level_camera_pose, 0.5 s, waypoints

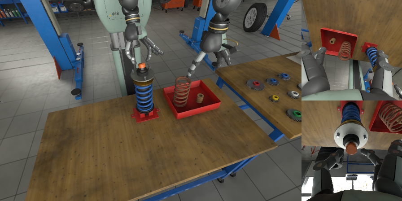R -50 319 570, 16 92 -35, 89 2 46, 45, tips 0 -32 145, 23 98 133, 0 31 147, -23 100 131. L 214 315 481, 0 100 0, -90 0 -43, 126, tips 0 76 145, 23 -102 129, 0 -74 146, -23 -100 131. Base. Camera 686, -1 72 70, 100 2 0
R487580393516592465589502546045t500500500i500500500m500500500r500500500 L554579370500600500410500457126t500500500i500500500m500500500r500500500 B500500500

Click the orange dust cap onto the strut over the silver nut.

R488583391517592465589501546046t500499500i500502498m500501500r500503497 Lt500499500r500497498
